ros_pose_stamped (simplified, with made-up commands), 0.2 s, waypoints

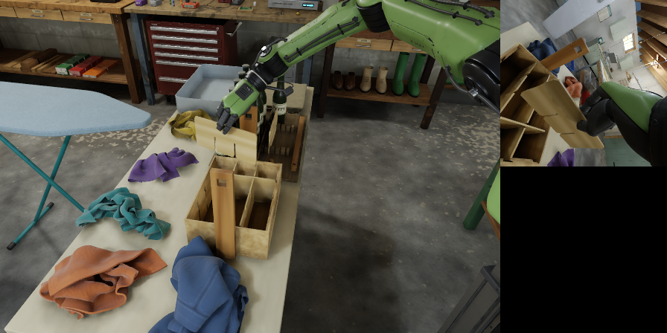R 468 -570 275, 45 -23 -86, 60 80 10, 0, tips 15 39 124, 24 53 126, 7 54 125, -10 42 56. Base. Camera 516 248 773, -11 -78 -61, -99 14 1
pose: {position: {x: 0.4681, y: -0.5698, z: 0.2754}, orientation: {x: 0.317, y: 0.912, z: -0.036, w: 0.258}}
gripper: {position: 0.0000}
thumb: {thumb_x: 0.0151, thumb_y: 0.0389, thumb_z: 0.1240}
index: {index_x: 0.0235, index_y: 0.0528, index_z: 0.1259}
middle: {middle_x: 0.0069, middle_y: 0.0535, middle_z: 0.1251}
ring: {ring_x: -0.0099, ring_y: 0.0422, ring_z: 0.0560}
base: {forward: 0.0000, left: 0.0000, turn_left: 0.000}

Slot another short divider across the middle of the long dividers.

pose: {position: {x: 0.4575, y: -0.5296, z: 0.2572}, orientation: {x: 0.242, y: 0.935, z: -0.024, w: 0.258}}
gripper: {position: 0.0004}
thumb: {thumb_x: 0.0169, thumb_y: 0.0521, thumb_z: 0.1193}
index: {index_x: 0.0215, index_y: 0.0444, index_z: 0.1227}
middle: {middle_x: 0.0062, middle_y: 0.0479, middle_z: 0.1225}
ring: {ring_x: -0.0098, ring_y: 0.0422, ring_z: 0.0559}
